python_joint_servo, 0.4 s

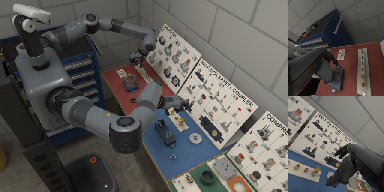R joints 84 94 -93 126 -146 57 -87, 555 -286 998, 33 -8 -94, 90 -26 34, 78, tips 17 -1 123, 28 94 125, 6 94 125, -13 40 67. L joints 91 38 -100 57 -83 103 -21, 597 175 956, 7 -4 -100, 57 -82 8, 9, tips 17 -29 124, 25 -64 125, 6 -44 75, -13 -40 67. Torso joints 672. Base. Camera 28 -845 1861, 36 60 -71, 86 -52 0
right.servo_j([1.472, 1.642, -1.617, 2.206, -2.552, 1.002, -1.521])
right.gripper.move(0.078)
right.move_thumb(0.017, -0.001, 0.123)
right.move_index(0.028, 0.094, 0.125)
right.move_middle(0.006, 0.094, 0.125)
right.move_ring(-0.013, 0.040, 0.067)
left.servo_j([1.595, 0.670, -1.743, 0.996, -1.449, 1.794, -0.373])
left.gripper.move(0.009)
left.move_thumb(0.017, -0.029, 0.124)
left.move_index(0.025, -0.064, 0.125)
left.move_middle(0.006, -0.044, 0.075)
left.move_ring(-0.013, -0.040, 0.067)
torso.move(0.672)
base.move(0.000, 0.000, 0.000)

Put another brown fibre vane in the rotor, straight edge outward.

right.servo_j([1.472, 1.641, -1.617, 2.206, -2.552, 1.003, -1.521])
left.servo_j([1.660, 0.743, -1.849, 1.300, -1.810, 1.469, -0.797])
left.move_index(0.026, -0.064, 0.125)
left.move_ring(-0.013, -0.040, 0.066)
